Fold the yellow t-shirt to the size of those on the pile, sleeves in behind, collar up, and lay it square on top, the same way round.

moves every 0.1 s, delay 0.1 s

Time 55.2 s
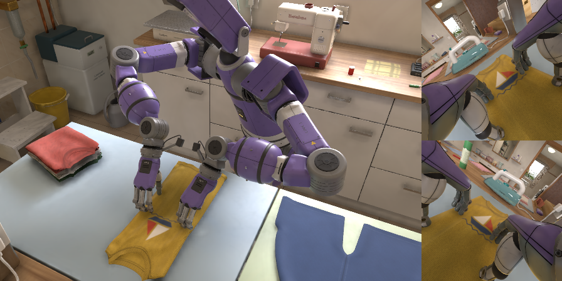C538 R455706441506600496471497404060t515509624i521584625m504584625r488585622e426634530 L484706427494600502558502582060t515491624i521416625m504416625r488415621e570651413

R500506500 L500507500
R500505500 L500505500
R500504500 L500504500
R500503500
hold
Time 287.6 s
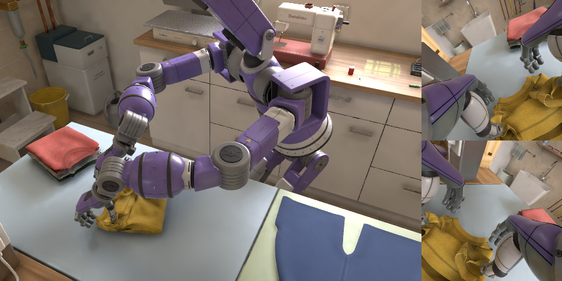C538 R422701455513599493401513496048t515516625i521578625m504578625r487579621e446651536 L420702420514599505598487487048t515485625i521422625m504422625r488421622e511648416

R498507501501500495500 L498506500499501495500
R499507500500500496500 L499507500499500496500
R499508500500500497500 L499508500499500497500
R499508500500500497500 L499509500499500497500
R499508500500500497500 L499508500
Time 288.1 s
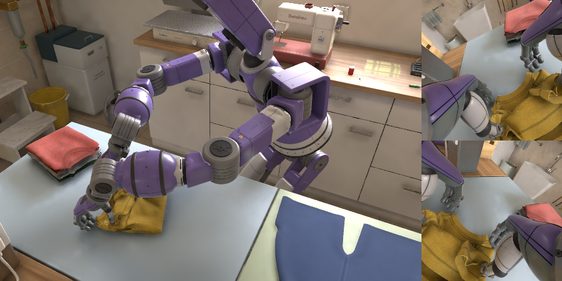C538 R422705456521598494402521497048t515515625i521578625m504578625r487579621e447652535 L419705420521598504597479485048t515485625i521422625m504422625r488421622e505648422

R499507500 L500507500500500498500
R500505500 L500505500
R500502500499500500500
hold
Rt500500499
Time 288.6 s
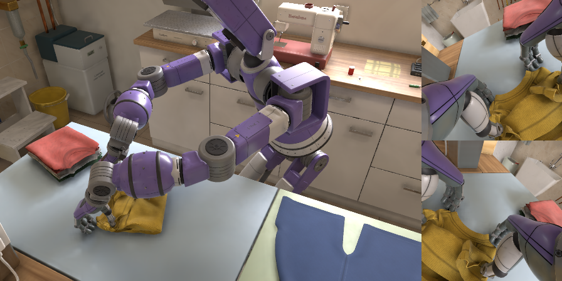C538 R421707456524597494403524497048t515515625i521578625m504578625r487579621e447653535 L419707420524597503596477485048t515485625i521422625m504422625r488421622e503649424

hold
Rt500503499i500498500m500498500r500498500 Lt500497499i500502500m500502500r500502500
R502501500500500501500t500509500i500492500m500493500r500492500 L502502499500500501500t500491500i500508500m500507500r500508500
R503502500500500502500i500491500m500492500r500492500 L503502499500500502500i500509500m500508500r500509500
R503502500t501513498i500494499m500497499r500495500 L504502499t501487498i500506499m500503499r500505500
R503501499t502526493i500487497m500493498r500496500 L503501500t502473492i499514497m500507498r500505500
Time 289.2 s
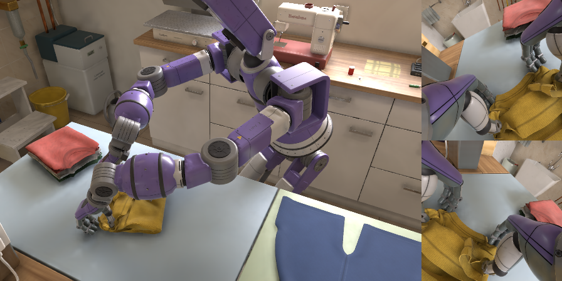C538 R422708456522597494402522497034t515522624i521571625m504571625r487571621e447654535 L420708420522597503596478485034t515478625i521429625m504429625r488429622e505650423

R503501500500500499500t504536486i500480494m500490497r500496500 L503501500500500499500t504463485i499520494m500511497r500504500
R504501500500500497500t503529488m500490497r500496500 L503501500500500497500t503471488r500504500
R503502500500500495500t502517493i499488496m500492498r500495500 L503501500500500496500t502484494i500513496m500507499r500505500
R502502499500500495500t501510497i499489497m500495500r500495500 L502501501500500495500t501492498i500512497r500505500
R502502499500500496500t500506499i499492498r500495500 L501501500500500496500t501498500i500509498m500501501r500505500
